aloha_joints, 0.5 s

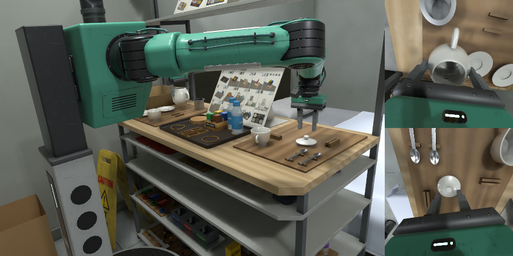R joints 93 56 -109 86 93 -73 17, 633 -417 78, 0 0 -100, -20 98 0, 40. L joints 77 49 -77 62 -99 88 -78, 711 484 108, 0 0 -100, -100 1 0, 103. Torso joints 689. Base. Camera -306 -942 427, 58 76 -30, 78 -63 -8
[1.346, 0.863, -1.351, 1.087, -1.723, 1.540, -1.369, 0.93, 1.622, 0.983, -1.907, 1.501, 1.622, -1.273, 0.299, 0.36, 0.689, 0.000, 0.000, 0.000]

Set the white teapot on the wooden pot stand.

[1.345, 0.989, -1.371, 1.496, -1.697, 1.567, -1.094, 0.84, 1.622, 0.983, -1.907, 1.499, 1.622, -1.274, 0.298, 0.36, 0.688, 0.000, 0.000, 0.000]
